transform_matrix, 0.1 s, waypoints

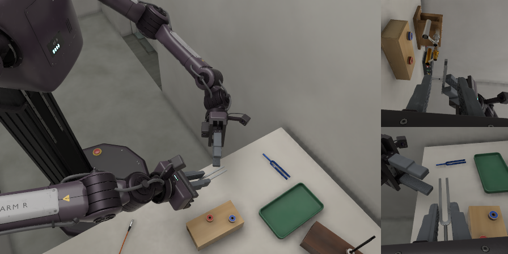R 545 -238 142, 61 54 -57, 66 -75 0, 16. L 574 -163 129, 11 -99 0, 0 0 100, 36. Camera 579 -592 821, -11 60 -79, 99 16 -1
right matrix: 0.428 0.665 0.612 0.545 0.381 -0.747 0.545 -0.238 0.819 0.000 -0.573 0.142; gripper: 0.016
left matrix: 0.994 -0.004 0.109 0.574 0.109 0.000 -0.994 -0.163 0.004 1.000 0.001 0.129; gripper: 0.036

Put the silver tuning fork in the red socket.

right matrix: 0.430 0.660 0.616 0.545 0.379 -0.751 0.540 -0.238 0.820 0.001 -0.573 0.142; gripper: 0.000
left matrix: 0.994 -0.006 0.109 0.578 0.109 0.000 -0.994 -0.189 0.006 1.000 0.000 0.130
